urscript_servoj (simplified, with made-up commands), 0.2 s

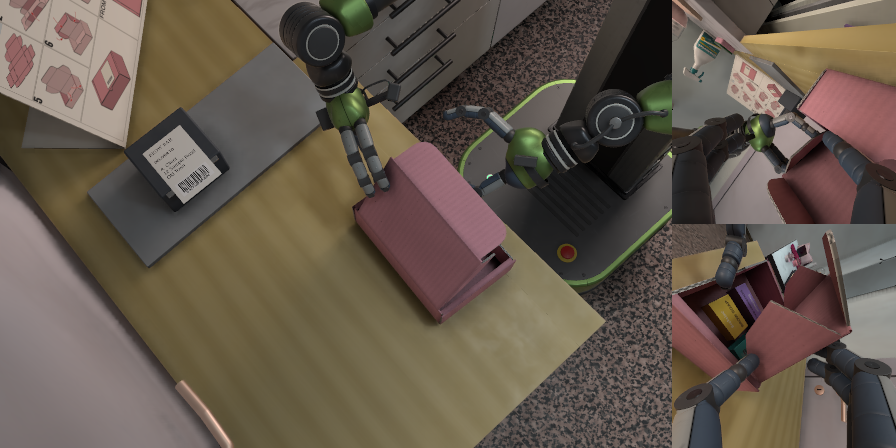R joints 6 7 82 31 -91 -70, 545 -87 1004, 30 89 -34, 31 25 92, 52, tips 0 -36 145, 12 34 146, -12 33 146. L joints -39 -21 94 -56 -24 -7, 421 -59 983, 56 -80 -20, 65 57 -50, 86, tips 0 52 145, 12 -52 147, -12 -51 147. Torso joints 816. Base. Camera 773 223 1996, -13 -29 -95, -76 65 -9
right: servoj([0.1084, 0.1160, 1.4356, 0.5467, -1.5810, -1.2270])
right: rq_move(150)
right: set_thumb([0.000, -0.036, 0.145])
right: set_index([0.012, 0.034, 0.146])
right: set_middle([-0.012, 0.033, 0.146])
left: servoj([-0.6854, -0.3615, 1.6480, -0.9858, -0.4244, -0.1300])
left: rq_move(80)
left: set_thumb([0.000, 0.052, 0.145])
left: set_index([0.012, -0.052, 0.147])
left: set_middle([-0.012, -0.051, 0.147])
set_torso([0.816])
set_base([0.000, 0.000, 0.0000])

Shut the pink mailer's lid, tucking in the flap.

right: servoj([0.0378, 0.0249, 1.5980, 0.3828, -1.5278, -1.1606])
right: set_index([0.012, 0.033, 0.147])
left: servoj([-0.6727, -0.3567, 1.6271, -0.9340, -0.4120, -0.1632])
left: rq_move(42)
left: set_thumb([0.000, 0.070, 0.142])
left: set_middle([-0.012, -0.051, 0.146])
set_torso([0.815])
set_base([0.000, 0.000, 0.0003])
